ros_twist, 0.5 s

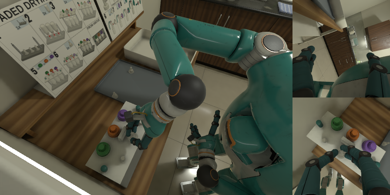R 484 -38 203, 49 3 -87, 17 -98 6, 9, tips 0 -16 145, 12 5 146, -12 15 146. L 159 -140 45, -31 -94 -12, -40 1 92, 126, tips 0 75 145, 12 -74 147, -12 -74 147. Base. Camera 472 116 630, -8 -56 -82, -100 8 4

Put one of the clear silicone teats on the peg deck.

right_twist: {linear: {x: -0.003, y: 0.003, z: -0.038}, angular: {x: 0.05, y: -0.11, z: 0.02}}
right_gripper: {position: 0.000}
right_thumb: {thumb_x: 0.000, thumb_y: 0.000, thumb_z: 0.000}
right_index: {index_x: 0.000, index_y: 0.000, index_z: 0.000}
right_middle: {middle_x: 0.000, middle_y: 0.000, middle_z: 0.000}
left_twist: {linear: {x: 0.000, y: 0.000, z: 0.000}, angular: {x: 0.00, y: 0.00, z: 0.00}}
left_gripper: {position: 0.126}
left_thumb: {thumb_x: 0.000, thumb_y: 0.000, thumb_z: 0.000}
left_index: {index_x: 0.000, index_y: 0.000, index_z: 0.000}
left_middle: {middle_x: 0.000, middle_y: 0.000, middle_z: 0.000}
cmd_vel: {linear: {x: 0.000, y: 0.000}, angular: {z: 0.000}}
